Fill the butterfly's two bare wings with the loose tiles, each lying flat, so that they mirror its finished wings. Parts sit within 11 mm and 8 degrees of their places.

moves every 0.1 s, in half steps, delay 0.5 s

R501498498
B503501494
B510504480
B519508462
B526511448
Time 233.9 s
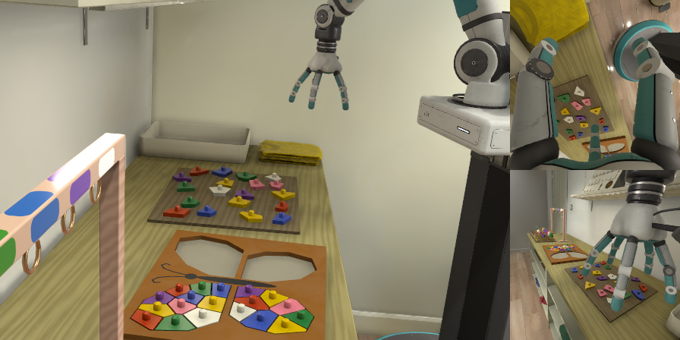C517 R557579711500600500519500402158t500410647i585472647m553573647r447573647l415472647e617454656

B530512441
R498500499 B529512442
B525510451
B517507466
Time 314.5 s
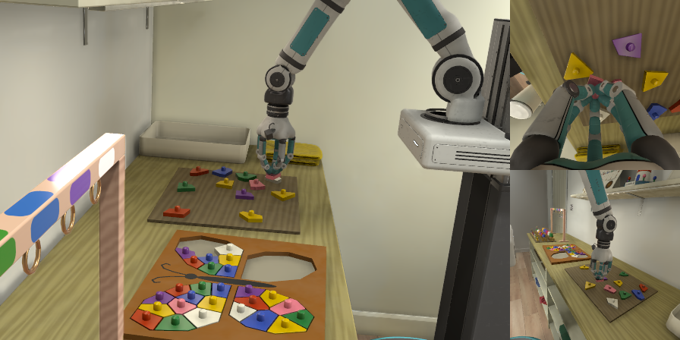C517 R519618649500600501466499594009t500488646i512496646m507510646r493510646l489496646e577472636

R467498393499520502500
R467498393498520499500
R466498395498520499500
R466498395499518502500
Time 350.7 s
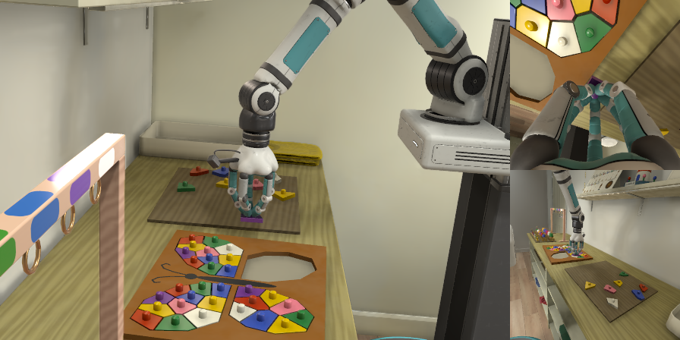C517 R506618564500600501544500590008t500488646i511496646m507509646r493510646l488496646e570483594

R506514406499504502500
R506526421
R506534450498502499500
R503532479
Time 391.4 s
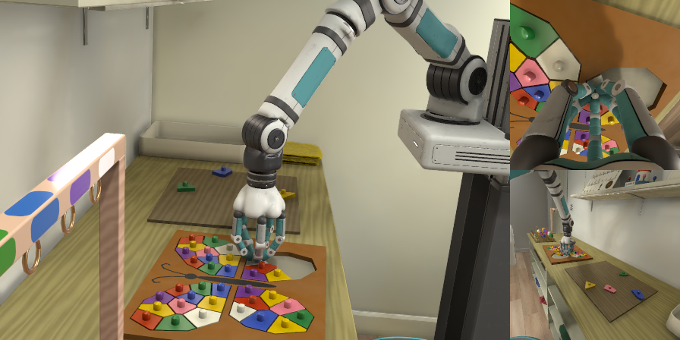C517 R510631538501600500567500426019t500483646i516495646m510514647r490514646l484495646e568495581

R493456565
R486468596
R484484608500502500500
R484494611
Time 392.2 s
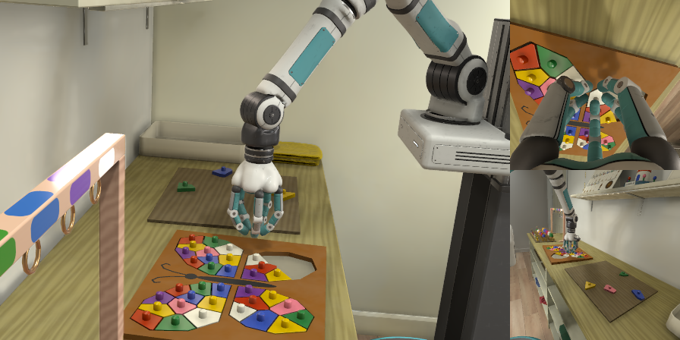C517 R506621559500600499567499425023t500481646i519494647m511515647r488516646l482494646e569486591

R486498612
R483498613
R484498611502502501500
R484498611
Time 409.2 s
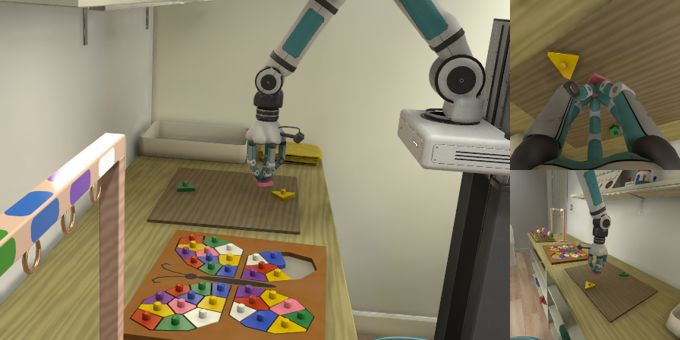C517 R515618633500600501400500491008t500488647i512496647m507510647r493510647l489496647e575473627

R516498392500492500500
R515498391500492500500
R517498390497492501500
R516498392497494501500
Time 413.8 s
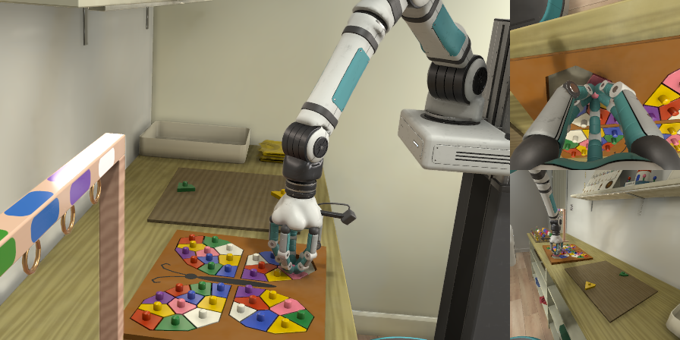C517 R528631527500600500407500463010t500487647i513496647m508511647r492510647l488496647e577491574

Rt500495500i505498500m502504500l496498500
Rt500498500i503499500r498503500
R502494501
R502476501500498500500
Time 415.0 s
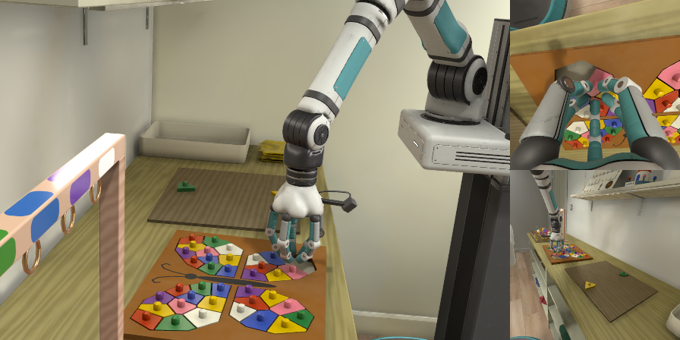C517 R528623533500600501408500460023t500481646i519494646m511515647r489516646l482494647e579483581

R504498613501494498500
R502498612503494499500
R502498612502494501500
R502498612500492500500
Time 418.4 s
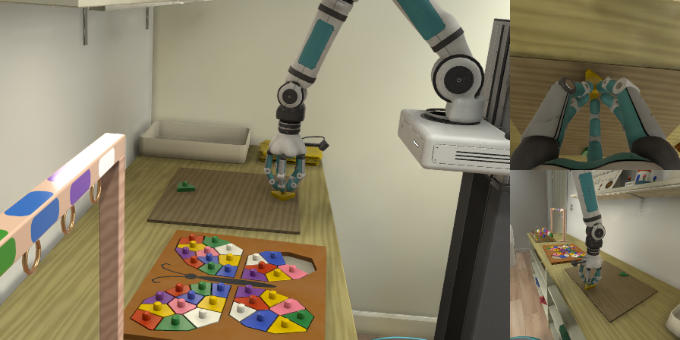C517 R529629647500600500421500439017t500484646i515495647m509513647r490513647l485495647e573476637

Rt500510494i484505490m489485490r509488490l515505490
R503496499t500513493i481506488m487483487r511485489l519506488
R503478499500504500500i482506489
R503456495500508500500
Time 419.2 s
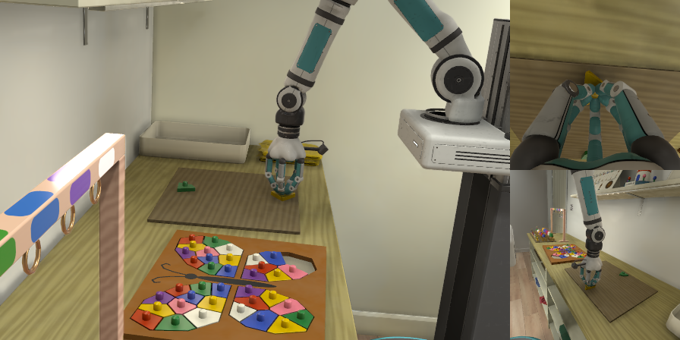C517 R529630647500600500421500439008t500487646i512496646m507510647r493509646l488496647e573475637

R501494390498510499500
R502498388497510501500
R504500389499510502500
R504500389500510500500
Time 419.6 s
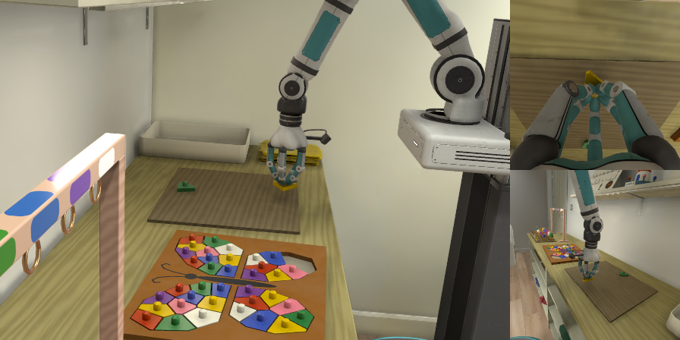C517 R529619638500600500417500445008t500488646i512497646m507510647r493509646l488496647e581468629

R502498388498510499500
R502498388497510501500
R503500391497510501500
R503500391497510501500
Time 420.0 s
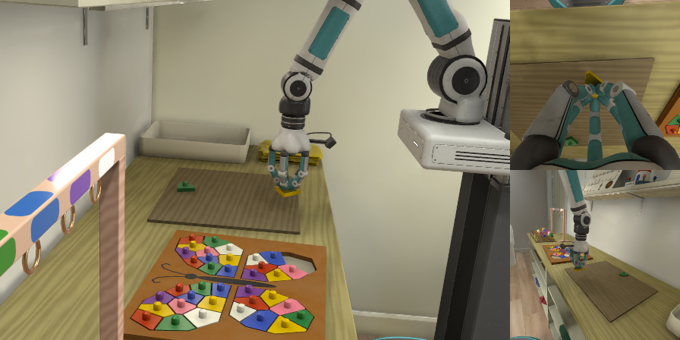C517 R530618613500600500413500451008t500488646i512497646m507510647r493509646l488496647e582468618

R501498390498510499500
R502498388498508499500
R504500389497508501500
R504504394497510501500
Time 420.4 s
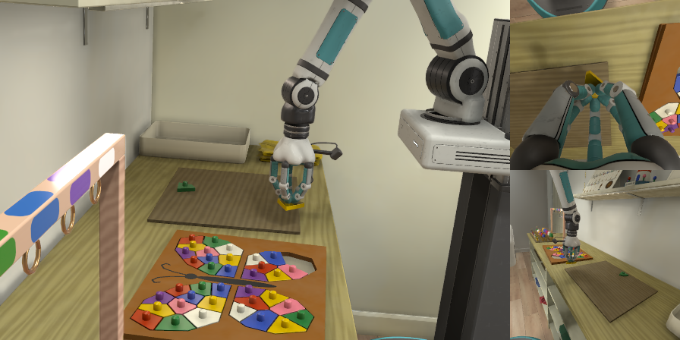C517 R530618586500600501409500459008t500488646i512497646m507510647r493509646l488496647e582470606

R502516404498510499500
R501526418500510500500
R502534448499510502500
R503532479497508501500
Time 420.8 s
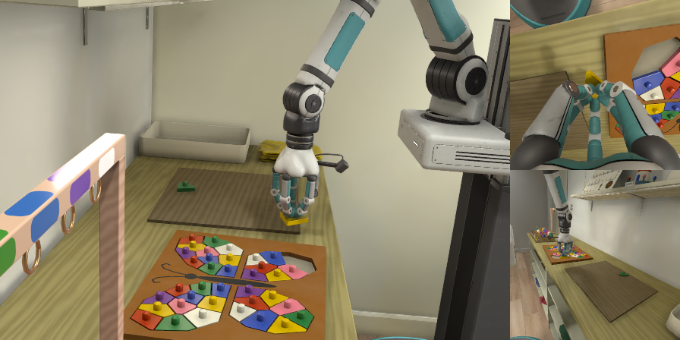C517 R530618565500600500407500464008t500488646i512497646m507510647r493509646l488496647e582474595

R501518498497506501500
R501504503
hold
hold
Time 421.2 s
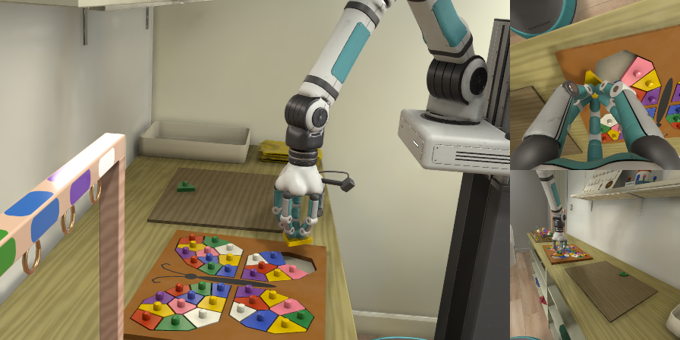C517 R530623545500600501404500471008t500488646i512497646m507510647r493509646l489496647e579481584

hold
hold
R502496501
hold
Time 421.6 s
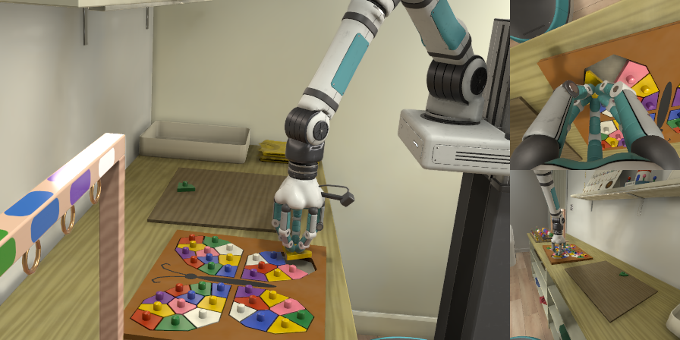C517 R530626544500600500403499475008t500488646i512497646m507510647r493509646l488496647e578483583

R501496503
Rt500512492i483505489m489483487r510487490
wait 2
R502500501500498500500
R503504499501496498500
R503508499501496498500
R502508501
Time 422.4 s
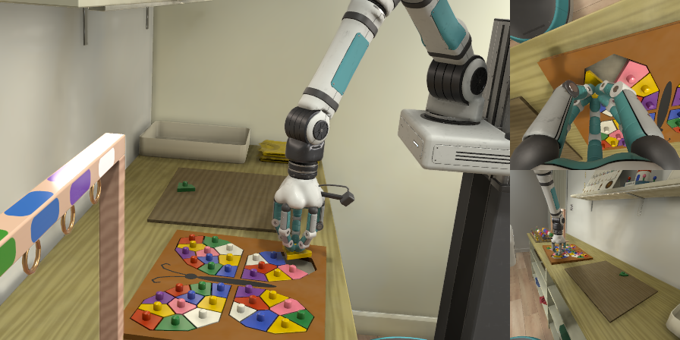C517 R530626544499600500403499475008t500488646i512496646m507510647r493509646l489496647e578482583

R501508503500498500500
R501508503
R502508501
R502506504500498500500
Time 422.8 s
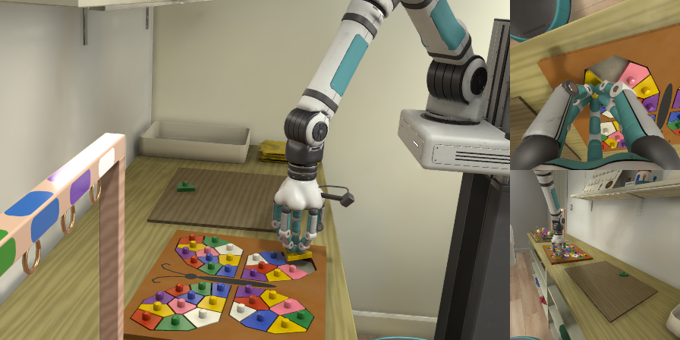C517 R530628543500600500404501473008t500488646i512496646m507510647r493509646l489496647e578484583

R502504504
hold
hold
hold
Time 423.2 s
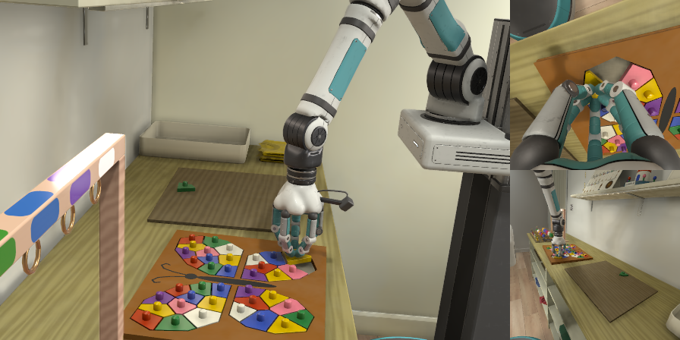C517 R530630543501600500404501472008t500488646i512496646m507510647r493509646l489496647e577485582

Rt500507496i489503494m493489493r506492494l512504493
Rt500501499i498501499m499498499r501499499l502501499
Rt500499500i501500500m500501500r500501500l499500500
Rm500501500
Rt500500499i501500499m500500499r500500499l500500499
Rt500499499m501500499r499501499l499500499
Rt500496499i504499499m502503499r498503499l496499499
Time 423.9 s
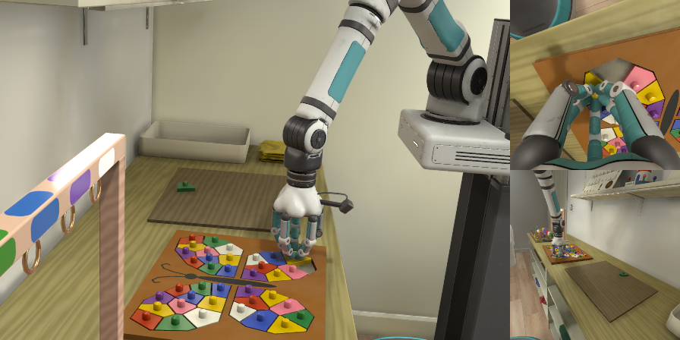C517 R530631544501600501404501471009t500487646i512496646m507510647r493510646l488496647e576485582

Rt500496500m503503500r497503500
Ri503499500m502504500l496499500
Rt500499501i502499501m502503500r498502501
R502490501
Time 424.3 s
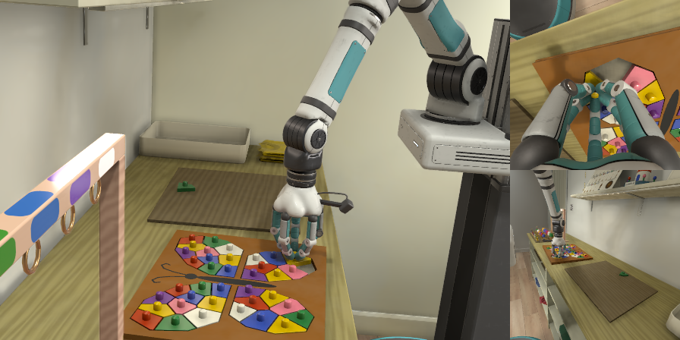C517 R530631544501600500404501471012t500486646i514496646m508511647r492511646l487495647e576485582

R502470501
R494456515
R473456547
R453466574t500499500
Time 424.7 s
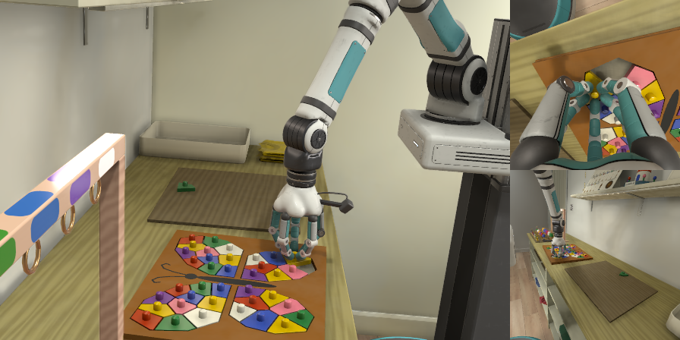C517 R530631544501600501404501471020t500482645i517495646m511514647r489514646l483494646e576485582

R445482588
R445494591
R444498590
R444498590
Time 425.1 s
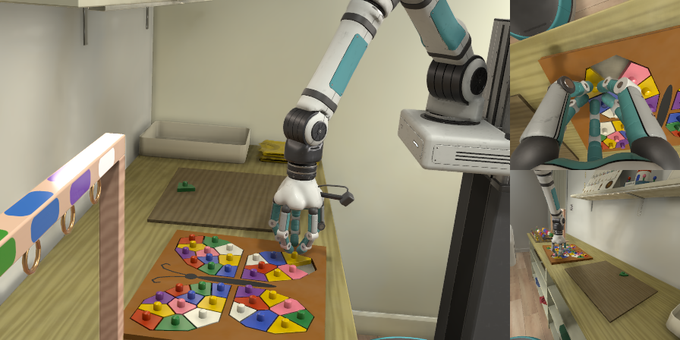C517 R529624546501600500404501471022t500482646i518494646m511516646r489515646l482494646e578481586

R443498592501502503500
R443496592
R445498591
R445498591
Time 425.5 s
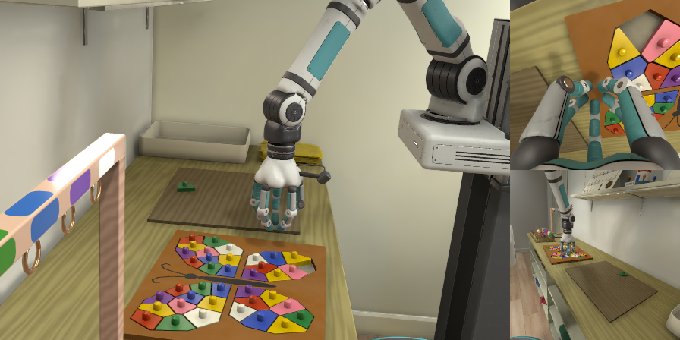C517 R517621564501600500404501471022t500481646i518494646m511516646r489515646l482494646e573480596

R444498590
R444498590500502500500
R444498590
R443498592
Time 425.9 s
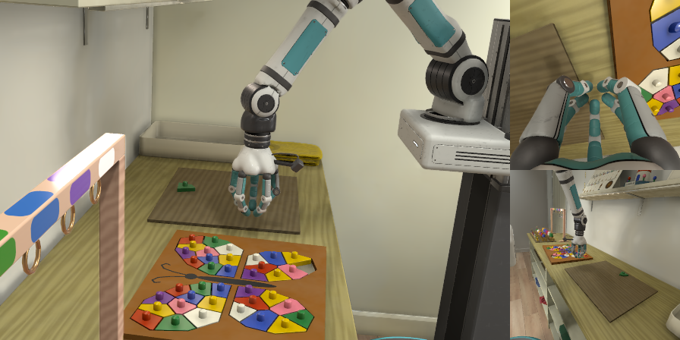C517 R504621584500600500404500472022t500481646i518494646m511516646r489515646l482494646e567482606

R443498592
R445498591
R444498590
R444498590
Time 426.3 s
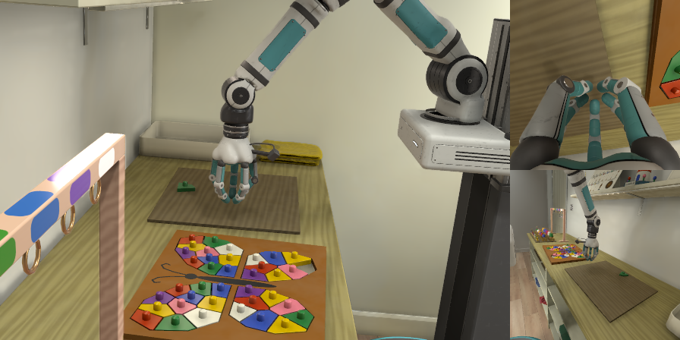C517 R492621603501600500404501473022t500481646i518494646m511516646r489515646l482494646e561486615

R444498590
R446500589
R449504584
R457510570502502501500
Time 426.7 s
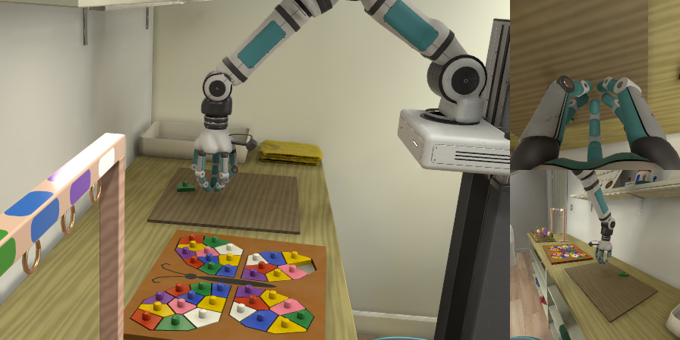C517 R479621623501600500404501473022t500481646i518494646m511516646r489515646l482494646e555493625

R471518546
R486518524
hold
R502500501499500502500
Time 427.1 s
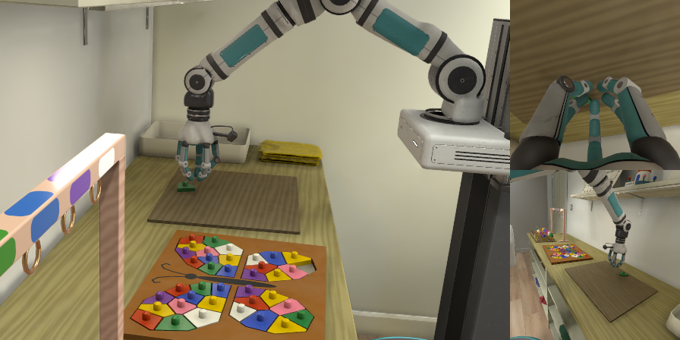C517 R467621642501600500404501473022t500481646i518494646m511516646r489515646l482494646e550503634

hold
hold
hold
hold
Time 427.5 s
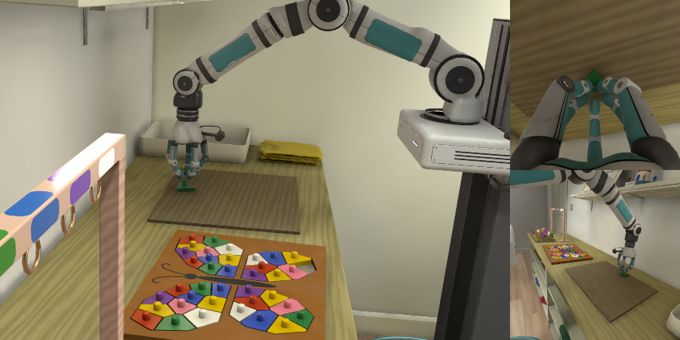C517 R461625651501600500404501474022t500481646i518494646m511516646r489515646l482494646e547510637

hold
R501498498
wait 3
R502514504t500502500i498500500m499498500r502499500l502501500
R502530504500502500500t500504500i496501500m497496500r503497500l504501500
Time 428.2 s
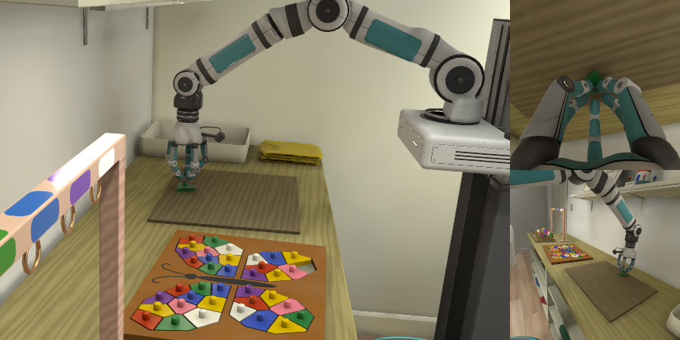C517 R461625650500600500404500474022t500481646i518494646m511516646r489515646l482494646e547509637

R501528503i495501500l504501500
R502514501t500504500i495502500m497496500r503496500l505501500
Rt500504500i495502500m497496500r503496500l505501500
Rt500504500i495502500m497496500r503496500l505502500
Rt500501500i499500499m499499499r501499499l501500499
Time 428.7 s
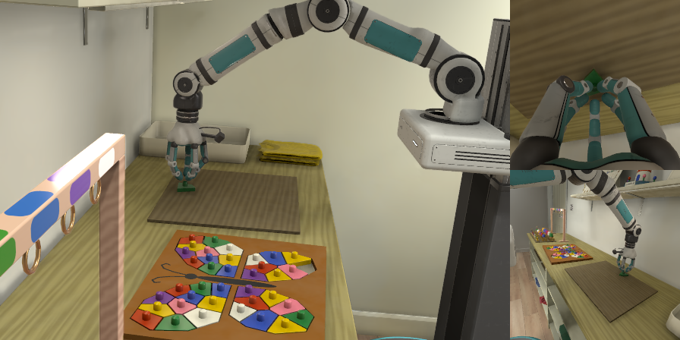C517 R461627651500600500404500474021t500482646i517494647m511515647r489514646l483495646e546512637

Rt500504497i492502495m495494495r505493495l508503495
Rt500509494i485505490m491488490r509488490l514505490
R502496501t500512493i481506488m489485488r511484488l518506488
R502478501500506500500i482506488m490486489
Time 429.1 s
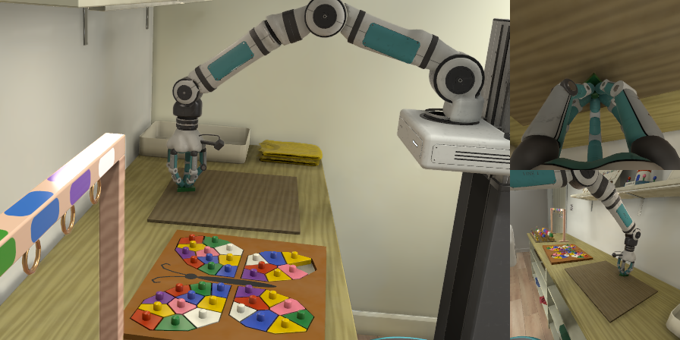C517 R461630651500600500403500474012t500486646i513496647m508511647r492511647l487496647e546513637

R505456496500514500500
R520442470500518500500
R538442441500520500500
R552460422500522500500
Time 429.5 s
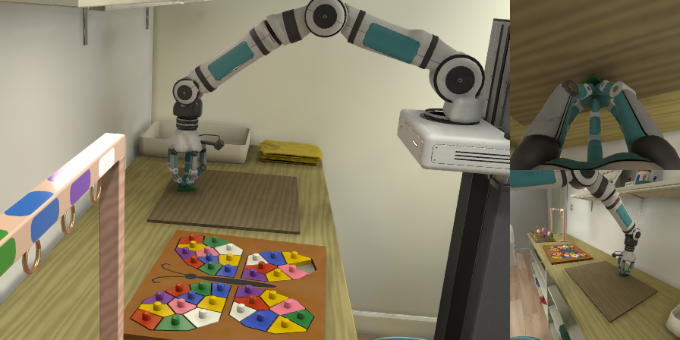C517 R461631651500600500403500474009t500487646i512496646m507510646r493510646l488496646e546513637

R559482414500522500500
R561494410500522500500
R561496410500522500500
R562498409498522499500
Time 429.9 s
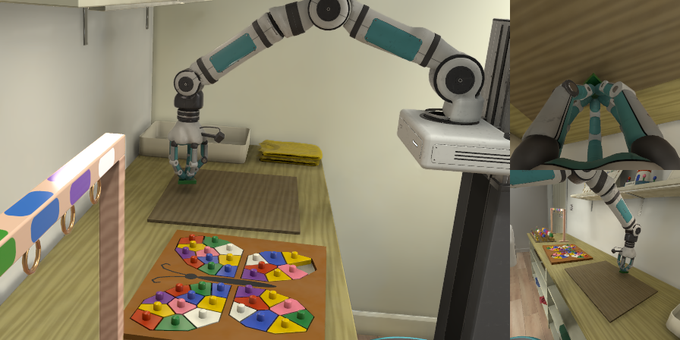C517 R465620644500600500401500487008t500488646i511496646m507510646r493510646l488496646e550502634

R562498409498522499500
R561498410500520500500
R561498410500520500500
R561498410498522499500
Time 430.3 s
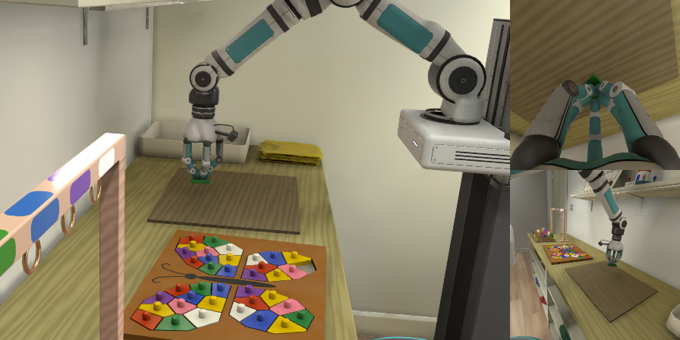C517 R476618627500600500400500501008t500488646i511496646m507510646r493510646l488496646e557491624

R561498410498522499500
R561498410498522499500
R561498410498522499500
R562496409498520499500
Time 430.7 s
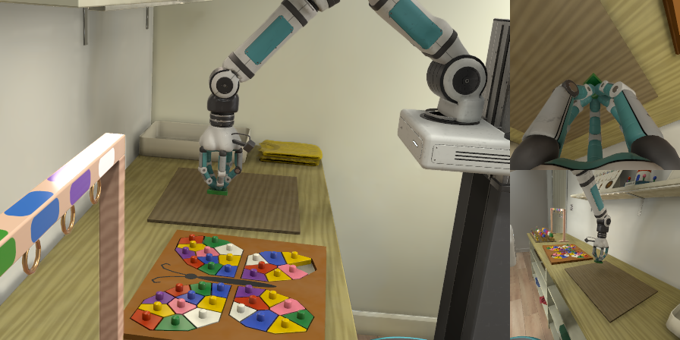C517 R489618607500600501401500517008t500488646i511496646m507510646r493510646l488496646e563484615

R562498409500520500500
R559498409500522500500
R561498410498522499500
R561498410498522499500
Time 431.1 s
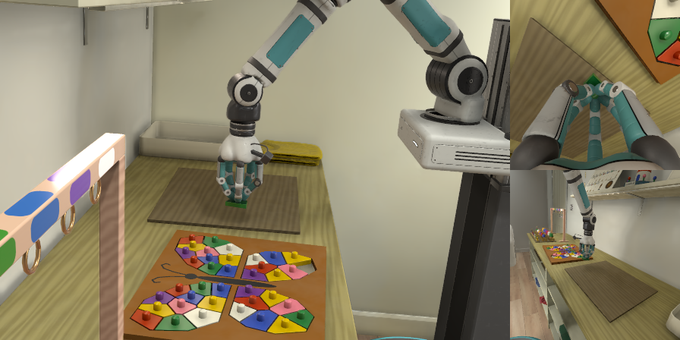C517 R503618585500600500406500535008t500488646i511496646m507510646r493510646l488496646e569480606

R561498410498522499500
R561498410498522499500i483507488m490487490l517505489
R560502412500520500500
R555516421500520500500
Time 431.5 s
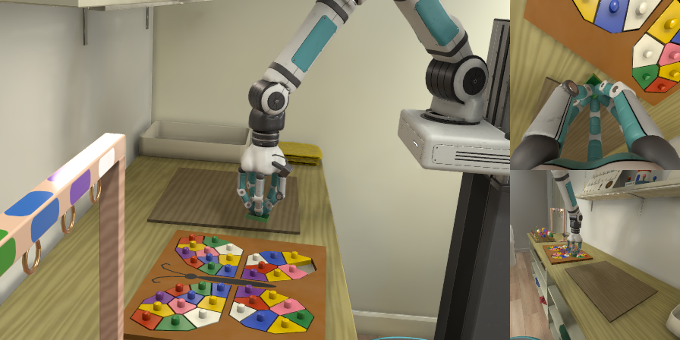C517 R514618567500600501412500548008t500488646i511496646m507510646r493510646l488496646e575478596

R546528432497522501500
R529532457497520501500
R514532483498516499500
R505518499498510499500
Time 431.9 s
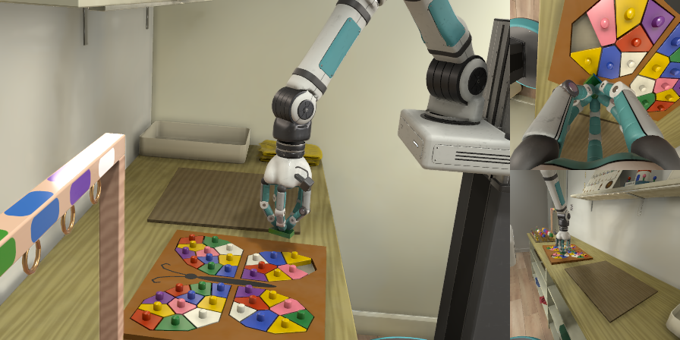C517 R527618547500600500421500562008t500488646i511496646m507510646r493510646l488496646e581479586

R502504501
hold
hold
R501498503
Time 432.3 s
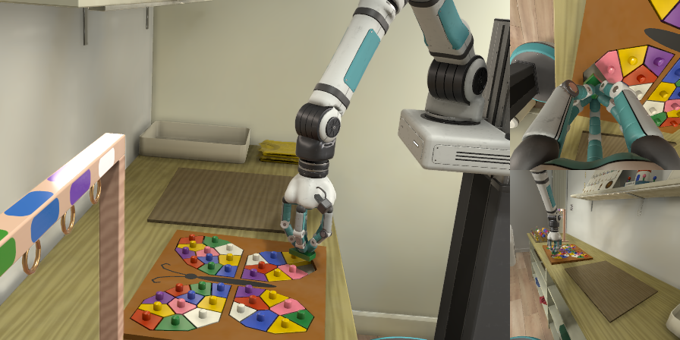C517 R535625535500600500431500572008t500488646i511496646m507510646r493510646l488496646e581483579

R501502503500502500500
R499508502500504500500
R499510502t500511493i483506488m491487491
R502510501
R503508502
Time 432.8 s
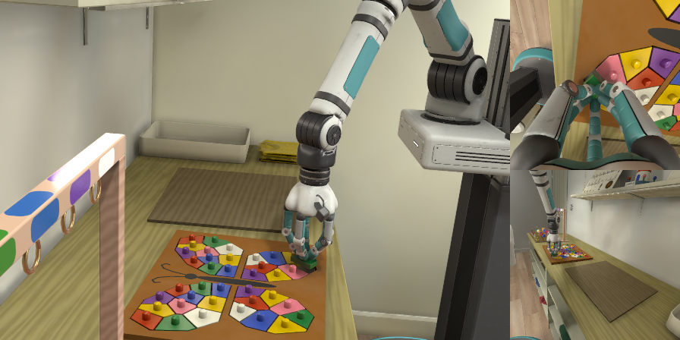C517 R535626534500600500433501575008t500488646i511496646m507510646r493510646l488496646e581484579

R503506502
R502506501
R502506501
hold
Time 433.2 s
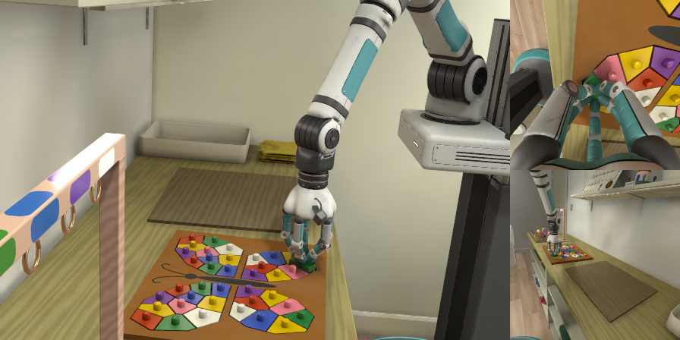C517 R535629534501600500435501576008t500488645i511496646m507510646r493510646l488496646e580485578

hold
hold
hold
Rt500509495i486505492m493490493r509488492l514504492
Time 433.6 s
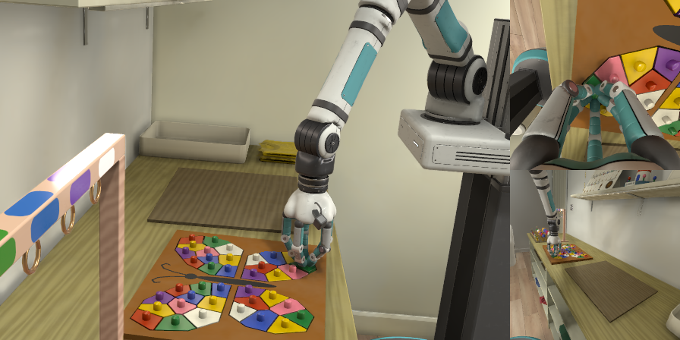C517 R535631534501600500435501576008t500488645i511496646m507510646r493510646l488496646e579486577

Rt500503498i494502497m497496497r503495497l506502497
Rt500499500i501500500m500501500r500500499l499500500
Rr499500500
Rt500499500m500501500r500501500
Ri500500499m501500499r500500499l499500499
Rt500498499i502499499m502502499r499502499l498499499
Rt500497499i503499499m502503499r498503499l497499499
Rt500498500i503499500m501502500
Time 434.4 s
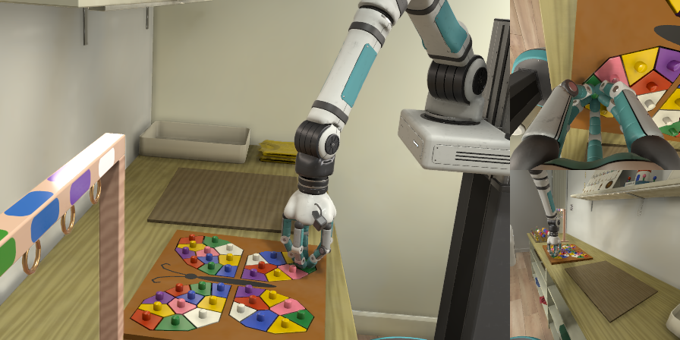C517 R535631534501600500435501576011t500486646i513496647m508511646r492511646l487496647e579486577

Rt500498501i503499501m501502501r498502501l498499501
R501496503m501501501l498499501
R501482503t500498501m501501501r499501501
R502466501
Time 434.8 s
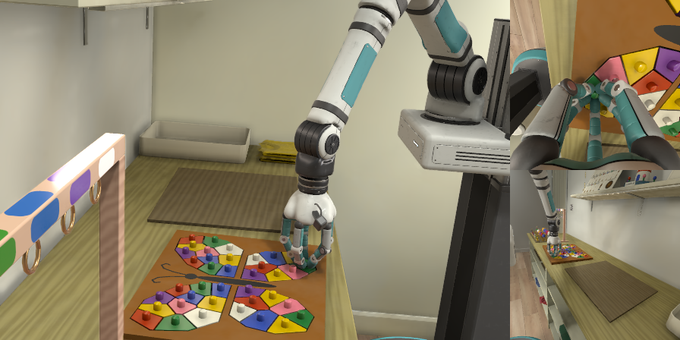C517 R535631534501600500435501576016t500484645i514495646m509513645r491513646l485495645e579486577

R502454501i501500500
R503452502
R502466501
R502486501
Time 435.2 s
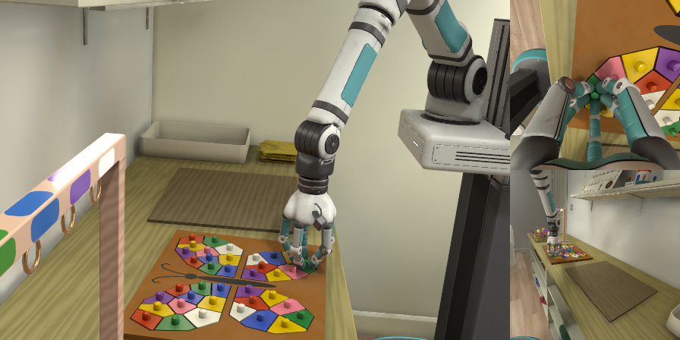C517 R535630535501600500435501576020t500482646i517495646m510514646r489515646l483494646e580486578

hold
hold
hold
hold
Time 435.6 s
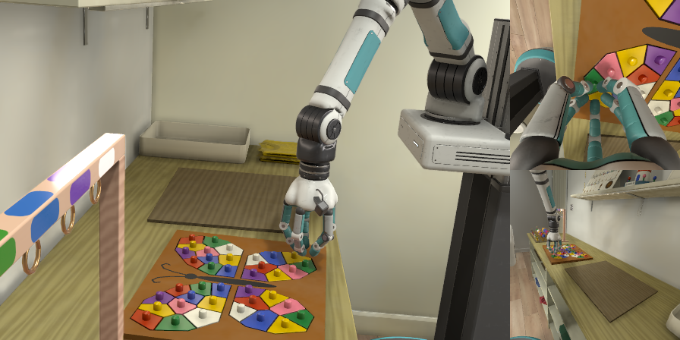C517 R535621534500600499435501576021t500481646i518495646m511515647r489515647l482494646e583481581

hold
R502498504
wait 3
R516490516t500497500i503499500m502503500r498503500l497499500
R532482532t500493500i507498500m505506500r496506500l493498500
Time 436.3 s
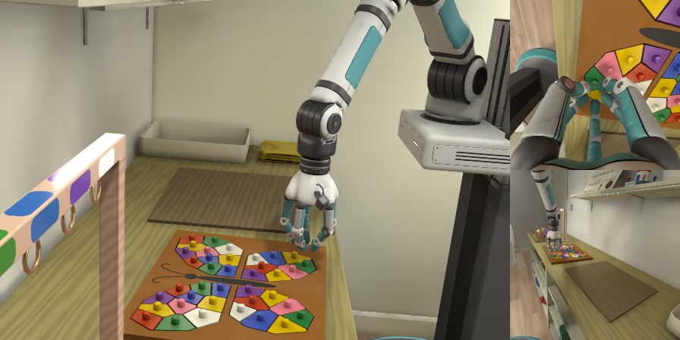C517 R535621534501600500435501576021t500481646i518494646m511515647r489515647l482494646e583481581

R551472548t500490500i509497500m506508500r494508500l490497500
R563468559t500489500i511496500m507510500r493509500l489497500
R569464565t500489500i511496500m507510500r493510500l489496500
R568466567t500489500i512496500m507510500r493510500l489496500
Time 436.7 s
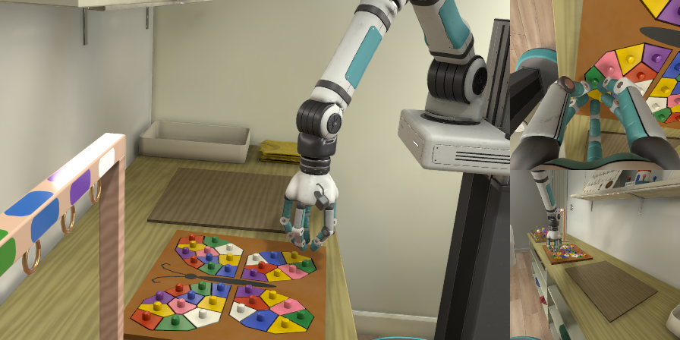C517 R536620536501600500435501576022t500481646i518494646m511515647r489515647l482494646e584480582

R567466564t500489500i512496500m507510500r493510500l488496500
R562468561t500489500i512496500m507510500r493510500l488496500
R549476547t500489500i512496500m507510500r493510500l488496500
R532484532t500489500i511496500m507510500r493510500l489497500
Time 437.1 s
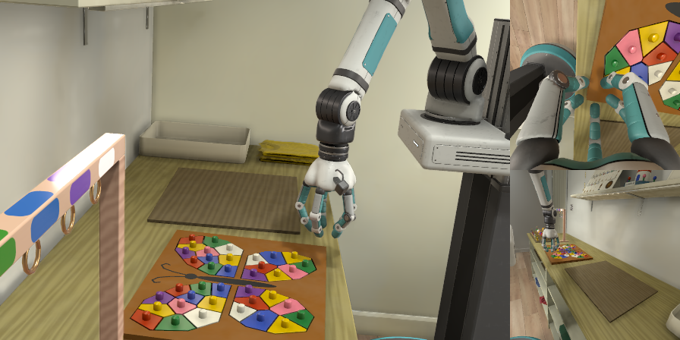C517 R549614547500600499435501576047t500468646i529491646m518525646r482525646l471490646e593470590

R516492516t500489500i511496500m507510500r493510500l489497500
R506496506t500488500i511496500m507510500r493510500l489496500
Rt500488500i512496500m507510500r493510500l488496500
Rt500488500i512496500m507510500r493510500l488496500
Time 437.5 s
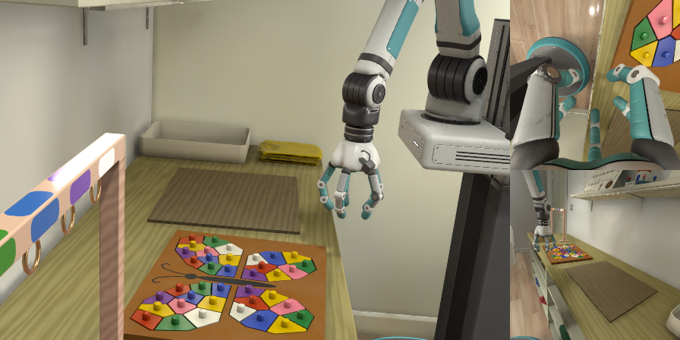C517 R561608560500600499435501576075t500454646i543486646m526537646r474537646l457486646e603462600

Rt500489500i511497500m507509500r493510500l488496500
Rt500489500i511497500m507509500r493509500l489496500
Rt500489500i511497500m507509500r493509500l489497500
Rt500488500i511496500m507510500r493509500l489497500
